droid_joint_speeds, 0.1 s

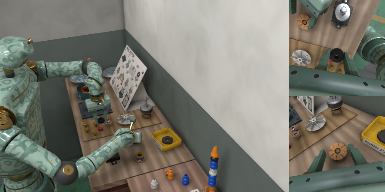R joints 63 21 -60 76 -108 57 -59, 600 19 51, 21 79 -58, 97 -25 1, 63. L joints 94 19 -79 105 -138 125 149, 445 36 155, 2 1 -100, -96 -29 -2, 35. Torso joints 266. Camera 600 -1172 973, 5 86 -50, 100 -8 -4

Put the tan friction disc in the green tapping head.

[-0.05, -0.13, -0.02, -0.21, 0.03, -0.09, -0.13, 0.31, 0.00, 0.00, 0.00, 0.00, 0.00, 0.00, 0.00, 0.77, 0.000]
